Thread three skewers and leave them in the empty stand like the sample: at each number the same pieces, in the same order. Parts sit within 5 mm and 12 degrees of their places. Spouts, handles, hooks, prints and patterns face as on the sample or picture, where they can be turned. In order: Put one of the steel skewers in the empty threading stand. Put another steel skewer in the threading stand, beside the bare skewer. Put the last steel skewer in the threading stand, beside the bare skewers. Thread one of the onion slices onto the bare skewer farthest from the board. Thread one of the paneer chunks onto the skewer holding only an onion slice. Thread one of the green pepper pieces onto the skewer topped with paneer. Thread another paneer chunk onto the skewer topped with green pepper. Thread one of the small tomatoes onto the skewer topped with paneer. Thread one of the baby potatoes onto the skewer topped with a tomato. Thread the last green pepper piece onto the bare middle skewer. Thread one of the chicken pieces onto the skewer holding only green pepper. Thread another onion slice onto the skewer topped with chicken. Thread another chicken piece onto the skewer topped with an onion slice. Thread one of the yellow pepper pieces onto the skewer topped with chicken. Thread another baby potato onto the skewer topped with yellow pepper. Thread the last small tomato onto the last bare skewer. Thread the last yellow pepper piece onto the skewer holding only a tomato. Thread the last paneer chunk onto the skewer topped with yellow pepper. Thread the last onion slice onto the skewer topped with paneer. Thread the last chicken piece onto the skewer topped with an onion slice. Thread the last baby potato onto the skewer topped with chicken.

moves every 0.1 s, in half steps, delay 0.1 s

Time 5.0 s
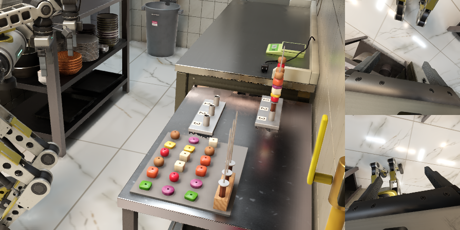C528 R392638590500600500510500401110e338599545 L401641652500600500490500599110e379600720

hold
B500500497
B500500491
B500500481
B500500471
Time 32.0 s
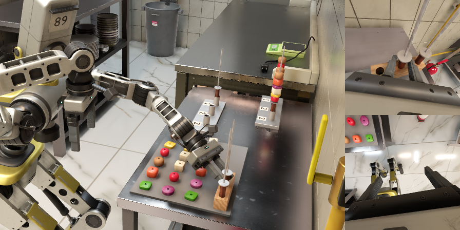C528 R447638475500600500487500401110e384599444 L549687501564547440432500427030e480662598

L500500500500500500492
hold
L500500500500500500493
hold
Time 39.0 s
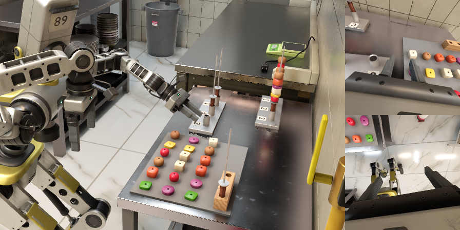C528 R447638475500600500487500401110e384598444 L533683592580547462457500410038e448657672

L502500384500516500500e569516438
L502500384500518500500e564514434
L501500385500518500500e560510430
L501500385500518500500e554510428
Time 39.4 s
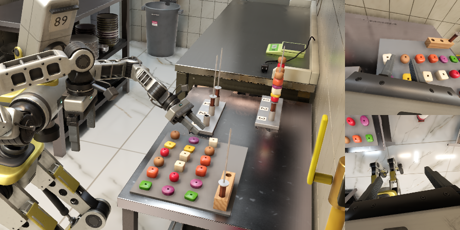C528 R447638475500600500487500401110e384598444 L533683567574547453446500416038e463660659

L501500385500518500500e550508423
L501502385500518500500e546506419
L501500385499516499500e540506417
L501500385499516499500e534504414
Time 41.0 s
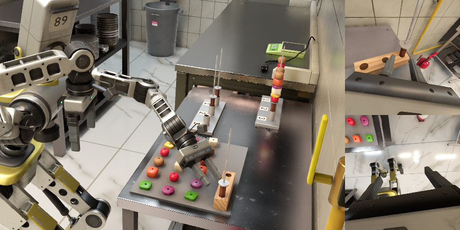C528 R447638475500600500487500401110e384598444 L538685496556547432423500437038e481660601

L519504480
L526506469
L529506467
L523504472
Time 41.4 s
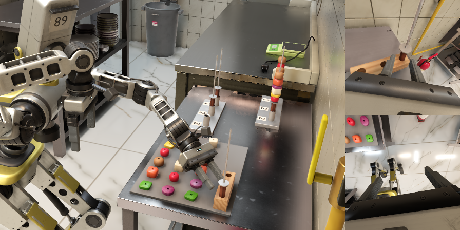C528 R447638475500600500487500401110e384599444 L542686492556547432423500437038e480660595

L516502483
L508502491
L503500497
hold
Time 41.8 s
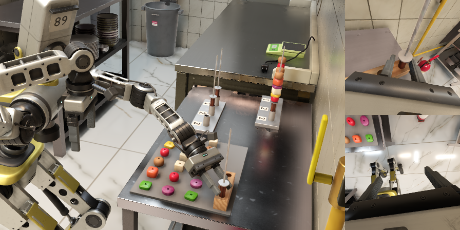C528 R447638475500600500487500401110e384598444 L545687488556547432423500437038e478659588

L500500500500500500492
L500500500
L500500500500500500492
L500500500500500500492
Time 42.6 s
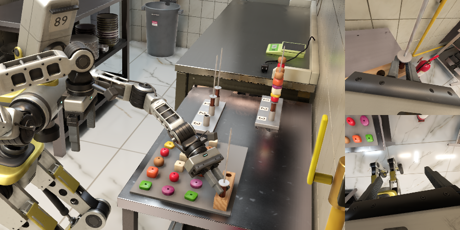C528 R447638475500600500487500401110e384598444 L545687488556547432423500437017e478659588

L500496500500500500493
L500476500
L500450500
L500424506e507456510
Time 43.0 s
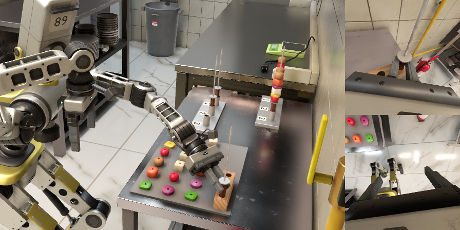C528 R447638475500600500487500401110e384599444 L545684488556547432423500437017e478658588

L498412517500498500500e511448521
L496424551500494500500
L494448582500490500500
L495476602500486500500
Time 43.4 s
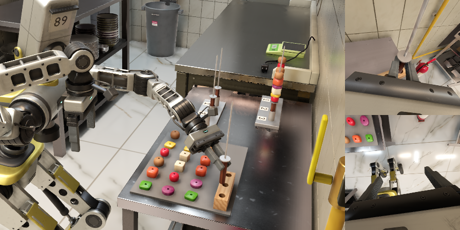C528 R447638474500600500487500401110e384599444 L545668495558547433424500435017e481649594

L492494608500486500500
L491504612499486501500
L492508613499484501500
L491508612501482501500e484506592
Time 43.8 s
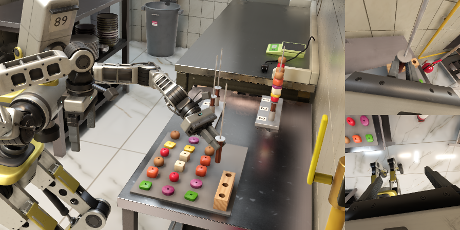C528 R447638475500600500487500401110e384599444 L543666518565546439432500427017e482649615

L491508612501482501500e479498590
L491508612500484500500
L492508613500484500500
L492508613500482500500
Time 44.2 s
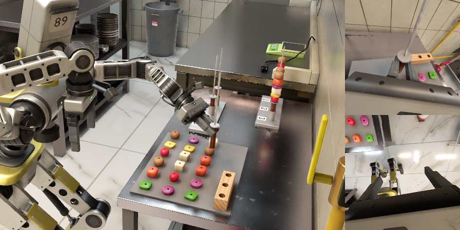C528 R447638475500600500487500401110e384599444 L541667542572547448441500419017e478650635

L491508612500482500500
L491508612500482500500e453500574
L491506612501484501500e446494575
L491506612501484501500e441494571
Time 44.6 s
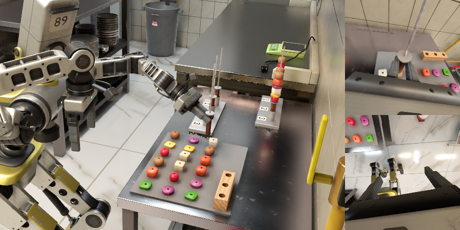C528 R447638475500600500487500401110e384599444 L540668566578547458452500412017e469652652

L491506609500486500500e437496567
L491506606500486500500
L492506599500488500500
L493504581500492500500
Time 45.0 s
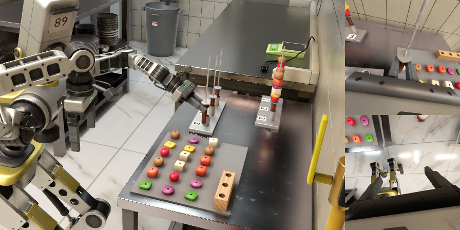C528 R447638475500600500487500401110e384599444 L538670589582547466462500408017e456651667

L496502560500496500500
L498502531
L499502510
hold
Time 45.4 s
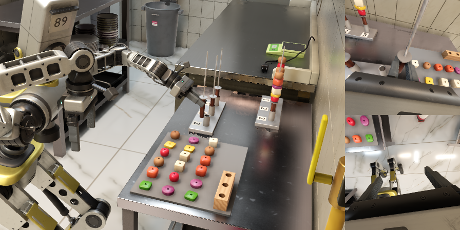C528 R447638475500600500487500401110e384599444 L537670599583547468464500407017e447651673

hold
L516502529
L530504559
L532506563
L526510549
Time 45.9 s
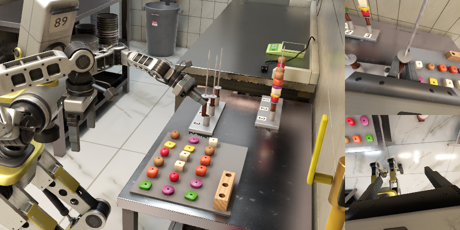C528 R447638475500600500487500401110e384599444 L540671605582547468464500407017e445650674

L515514528
L505518510
L500518500
L499522499
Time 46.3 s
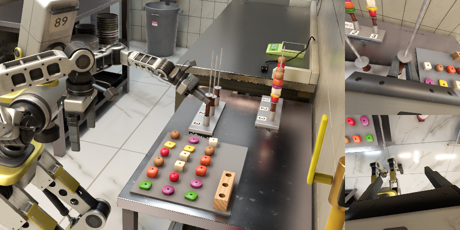C528 R447638475500600500487500401110e384599444 L544674612583547468464500407017e443651675

L500534500e500500500
L500546500
L500546500
L500540500
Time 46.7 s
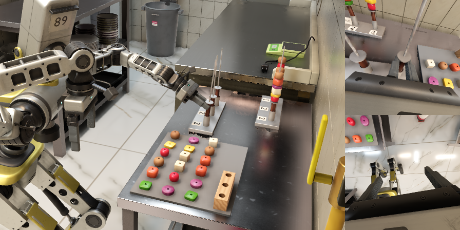C528 R447638475500600500487500401110e384599444 L544680612583547468464500407017e443652675

L500520500
hold
hold
L500500500500500500521
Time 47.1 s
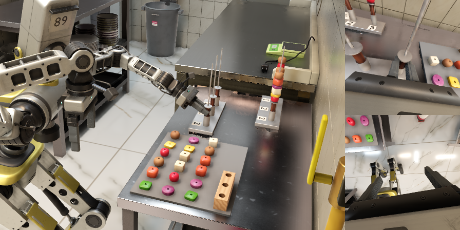C528 R447638475500600500487500401110e384599444 L544686612583547468464500407017e443653675

hold
hold
hold
L496500502
L476496508
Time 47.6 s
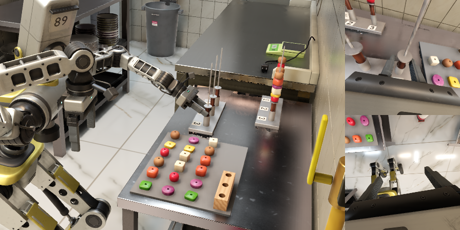C528 R447638475500600500487500401110e384599444 L544686612583547468464500407038e443653675

L454492514
L431488515502498504500
L424488505502498507512
L444496466505498513500
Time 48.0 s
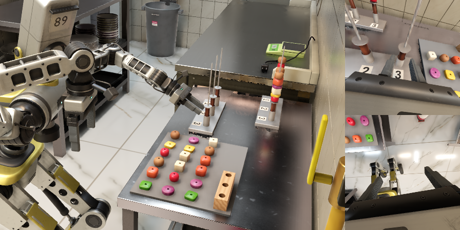C528 R447638475500600500487500401110e384599444 L535684614582548469465500406038e435652679

L474508426506496520500
L498514402508494524500
L507516402508494524500e607506442
L510516408508494524500
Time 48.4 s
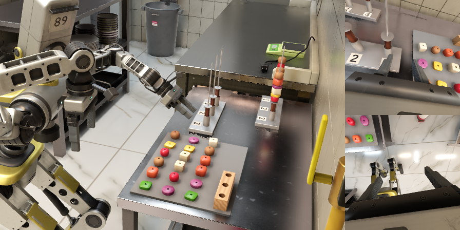C528 R447638475500600500486500401110e384599444 L527685602577559474468500405050e443653675

L510512416506496520500
L508510430505498513500
L507506449
L503502473500500503500
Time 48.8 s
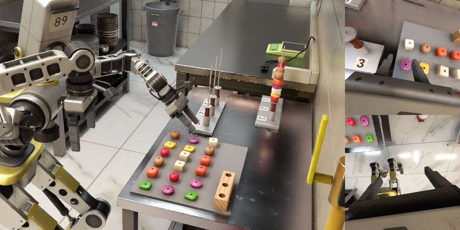C528 R447638475500600500487500401110e384598444 L529688584568570479471500404050e461653661

hold
L500500500
hold
hold
hold
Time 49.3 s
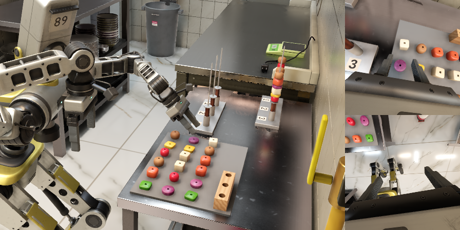C528 R447638475500600500487500401110e384599444 L529688581567571479471500404050e464654658

L499516499
L499534499
L499544499
L500544500
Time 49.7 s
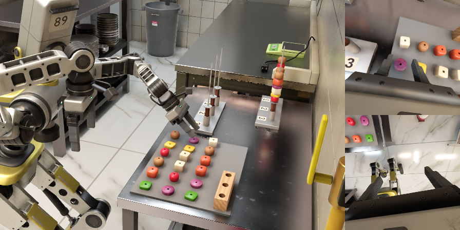C528 R447638475500600500487500401110e384599444 L529693581567571479471500404050e464655658

L500536500
L500524500
L500510500
hold
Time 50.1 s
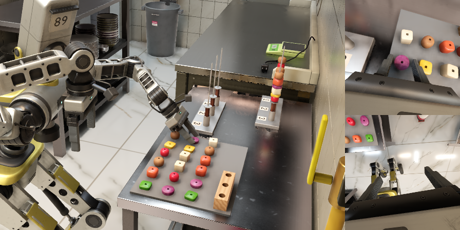C528 R447638475500600500487500401110e384599444 L529699581567571479471500404050e463659658

hold
L500500500500498500497
hold
L500500500500500500497
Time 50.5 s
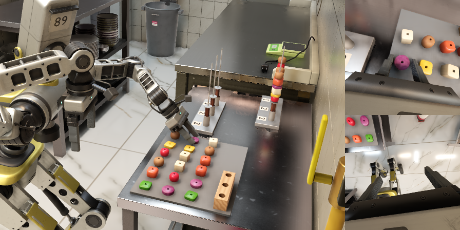C528 R447638475500600500487500401110e384599444 L529700581568571480471500404047e463659658

hold
L500500500500500500497
hold
L500500500500500500497
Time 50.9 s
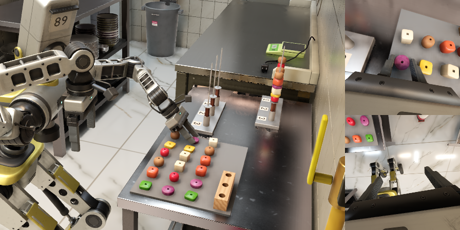C528 R447638475500600500487500401110e384599444 L529699581568571480471500404041e463659658

hold
L500500500500500500497
hold
L500486500
L500460500
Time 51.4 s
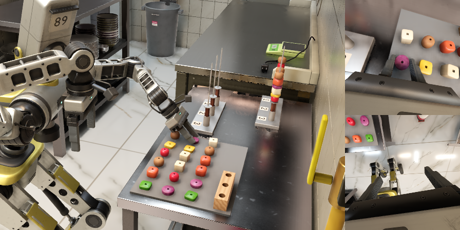C528 R447638475500600500487500401110e384599444 L529699581568571480471500404037e463659658

L499432507500500500497e500462506
L498412520
L493408540
L488416563
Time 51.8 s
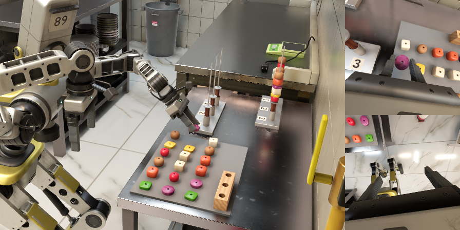C528 R447638475500600500487500401110e384598444 L529684583568571480471500404037e463652660

L487426581
L489436591
L492442594
L499444595
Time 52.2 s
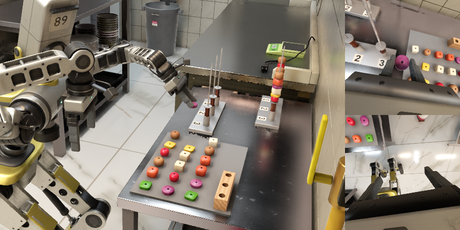C528 R447638475500600500487500401110e384598444 L526669601568571479471500404037e452647670

L507442595
L516442594
L524440591
L530440588
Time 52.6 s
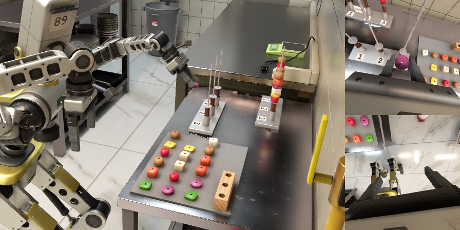C528 R447638475500600500487500401110e384598444 L528658618568571479471500404037e441645676

L535440588
L539440587
L541442585e519478488
L542442584
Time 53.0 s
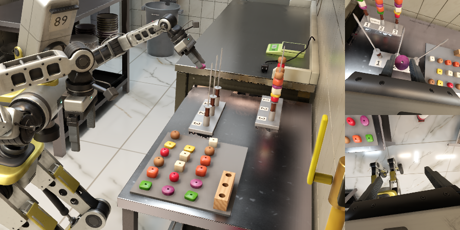C528 R447638475500600500487500401110e384598444 L536644640567571479471499404037e442643676

L542442584
L542444581
L536450572
L527460556
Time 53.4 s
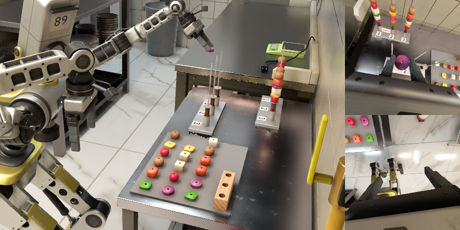C528 R447638475500600500487500401110e384598444 L545632657567571479471499404037e449637671

L518476536
L509490517
hold
hold
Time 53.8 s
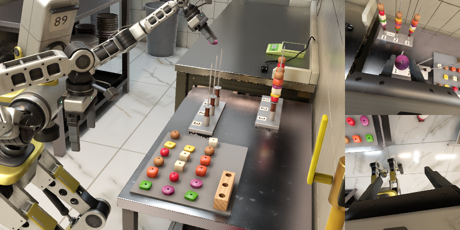C528 R447638475500600500487500401110e384598444 L548627663567571479471500404037e454632666

hold
L529502489501500499497
L555504483500500500497
L553508481500500500497
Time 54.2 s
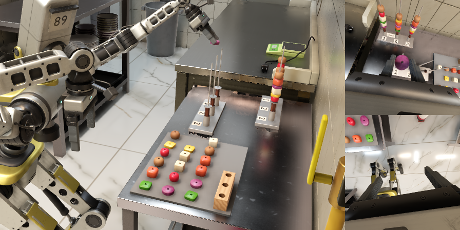C528 R447638475500600500487500401110e384598444 L552627662568571479471500404037e455631665

L532508489500500500497
L514512497500500500497
L506514500500500500497
L501518501501498499497
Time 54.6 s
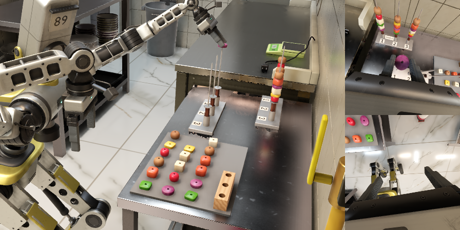C528 R447638475500600500487500401110e384598444 L558630660567571479471500404036e461629658

L499520501500498500497
L500526500500500500497
L500530503500500500497
L502526504500500503497
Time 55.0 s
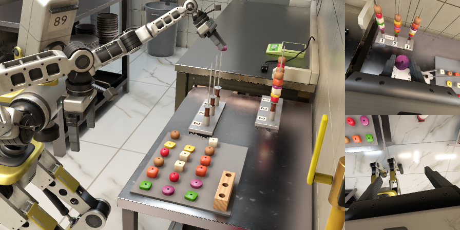C528 R447638474500600500487500401110e384598444 L558633660569570480471501404036e460632661

L501516501500500503497
L501510499500500503497
L500510503500500503497
L500508503500500503497
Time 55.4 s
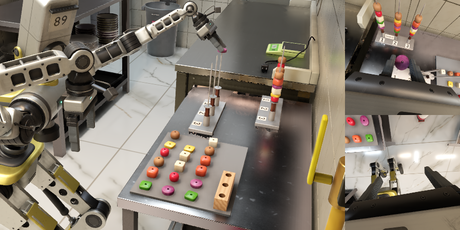C528 R447638474500600500487500401110e384598444 L558635660568570480471500404036e460633662

L500510500500500503497
L501526501499500501497
L501546501500500500497
L501564501500500503497
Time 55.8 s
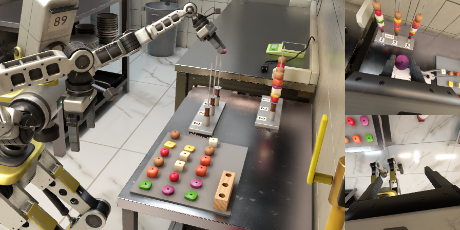C528 R447638474500600500487500401110e384598444 L558637660569570479471500404036e459634662

L501572501502500504497
L501576501500500503497
L500578503500500503497
L500580503500500503497
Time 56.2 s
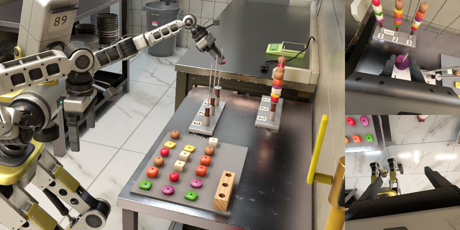C528 R447638474500600500487500401110e384598444 L558649660569570479471500404036e456641666

L501578501500500503497
L501578501500500503497
L501578501502500504497
L499580501502500504497
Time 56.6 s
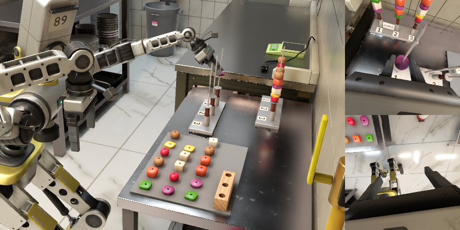C528 R447638474500600500487500401110e384598444 L558663660569569479471500404036e452646669

L500578500500500503497
L501564501500500503500
L500548500500500503497
L500530500500500503497
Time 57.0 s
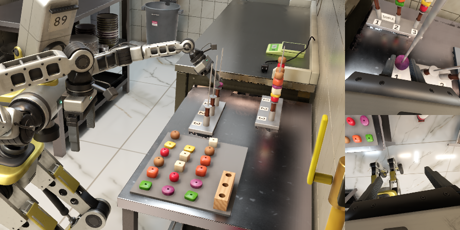C528 R447638474500600500487500401110e384598444 L558675660569570479471500404036e450651671

L500518500500500503497
hold
L500514500502500504497
L500514500502500504497
L501514501502500504497
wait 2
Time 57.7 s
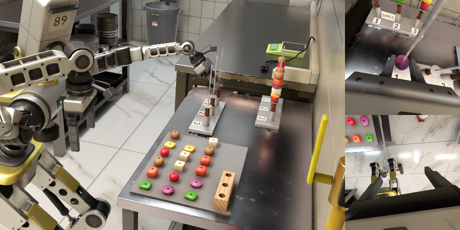C528 R447638474500600500487500401110e384598444 L558676660569570479471500404036e450651671

L500508500
L500502500500500503515
L500500500
hold
hold
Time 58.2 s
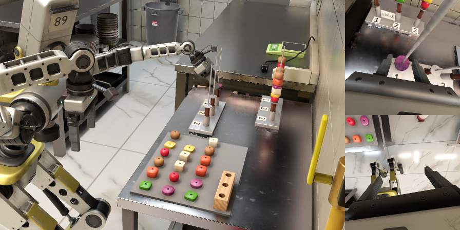C528 R447638475500600500487500401110e384598444 L558676660568571479471500404051e450651671

L496500502
L473500508
L447500513
L422500509
